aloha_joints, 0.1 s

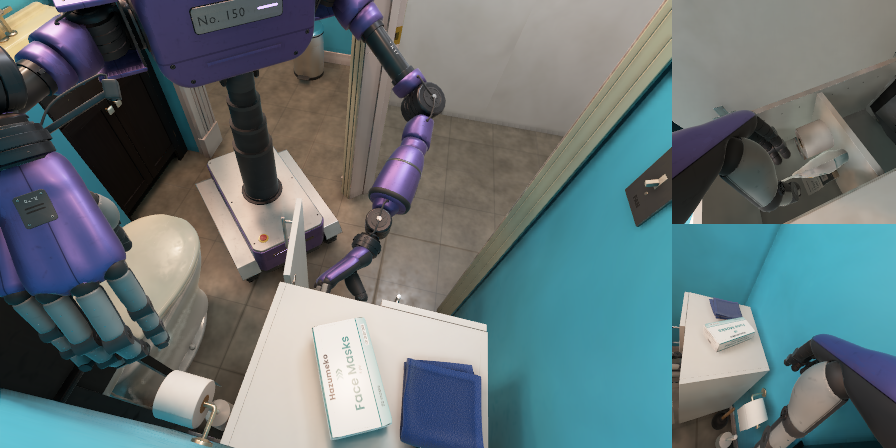R joints 86 54 -46 104 65 -98 38, 805 -461 645, 0 0 -100, 100 0 0, 168, tips 26 -18 216, 37 182 218, 7 183 219, -22 184 213, -49 181 180. L joints 63 20 -86 74 -27 3 9, 923 -101 173, 87 -35 -34, 37 93 0, 57, tips 26 -40 218, 36 -123 220, 7 -123 219, -22 -124 213, -48 -128 191. Torso joints 346. Camera 1173 -318 1186, -47 32 -82, 52 86 3
[1.092, 0.351, -1.502, 1.297, -0.471, 0.056, 0.158, 0.34, 0.026, -0.040, 0.218, 0.036, -0.123, 0.220, 0.007, -0.123, 0.219, -0.022, -0.124, 0.213, -0.048, -0.128, 0.191, 1.498, 0.942, -0.808, 1.819, 1.134, -1.709, 0.662, 1.00, 0.026, -0.018, 0.216, 0.037, 0.182, 0.218, 0.007, 0.183, 0.219, -0.022, 0.184, 0.213, -0.049, 0.181, 0.180, 0.346]

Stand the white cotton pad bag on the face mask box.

[1.086, 0.288, -1.474, 1.192, -0.476, 0.097, 0.144, 0.34, 0.026, -0.040, 0.218, 0.036, -0.124, 0.220, 0.007, -0.123, 0.219, -0.022, -0.124, 0.213, -0.048, -0.128, 0.191, 1.499, 0.942, -0.808, 1.817, 1.136, -1.710, 0.661, 1.00, 0.026, -0.018, 0.216, 0.037, 0.182, 0.218, 0.007, 0.183, 0.219, -0.022, 0.184, 0.213, -0.049, 0.181, 0.180, 0.346]
